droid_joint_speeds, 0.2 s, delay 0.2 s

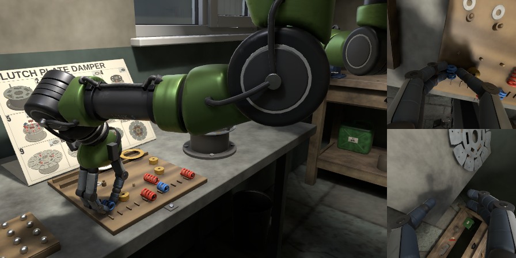R joints 33 -10 118 0 -110 0, 408 -434 149, 52 -33 -79, 66 -43 61, 60, tips 0 -39 145, 12 38 146, -12 38 146. L joints 20 -8 95 39 -95 80, 397 265 19, 0 0 -100, 16 -99 0, 15, tips 0 17 146, 12 -16 147, -12 -15 147. Torso joints 795. Base. Camera -86 529 347, 64 -70 -32, -74 -67 -1

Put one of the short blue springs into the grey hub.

[0.00, 0.00, 0.00, 0.00, 0.00, 0.00, 0.52, 0.000, 0.000, 0.000, 0.000, 0.000, 0.000, 0.000, 0.000, 0.000, -0.48, -0.07, 0.37, 0.11, 0.06, 0.52, 1.00, 0.000, 0.000, 0.000, 0.000, 0.000, 0.000, 0.000, 0.000, 0.000, 0.000, 0.000, 0.000, 0.00]
